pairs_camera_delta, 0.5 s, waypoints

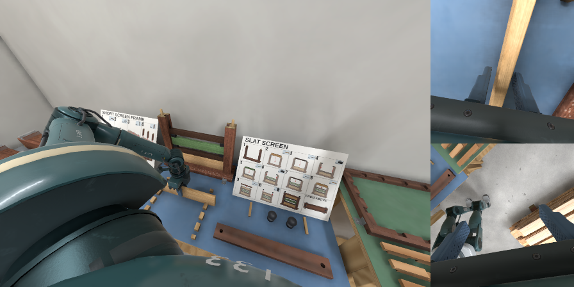R 543 170 -49, 0 79 61, 75 41 -53, 110. L -157 222 690, 0 79 61, 30 -58 75, 34. Base. Head 42 38. Camera 649, 0 -79 -61

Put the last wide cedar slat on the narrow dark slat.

R: position x=+0 y=+0 z=+0 | L: position x=+0 y=+0 z=+0 rotation rx=+0.0 ry=+0.1 rz=+0.0 grip=-34 | base forward=+0 left=+0 turn_left=+0.0 | head pan=-0.1 tilt=+0.0
